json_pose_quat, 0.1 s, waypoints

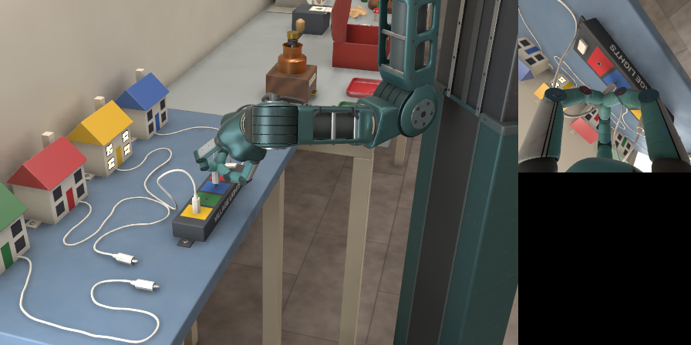R 347 -116 70, 37 -50 -78, 42 84 -34, 1, tips 0 -10 138, 4 3 135, -9 5 138. Base. Camera 544 856 606, -24 -84 -48, -96 28 0
{"arm": {"position": [0.347, -0.116, 0.070], "rotation": [0.238, 0.167, 0.930, -0.226], "gripper": 0.001, "thumb": [0.000, -0.010, 0.138], "index": [0.004, 0.003, 0.135], "middle": [-0.009, 0.005, 0.138]}, "base": [0.000, 0.000, 0.000]}

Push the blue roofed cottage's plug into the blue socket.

{"arm": {"position": [0.347, -0.116, 0.067], "rotation": [0.234, 0.158, 0.932, -0.228], "gripper": 0.000, "thumb": [0.000, -0.001, 0.131], "index": [-0.002, 0.000, 0.130], "middle": [0.002, -0.002, 0.129]}}
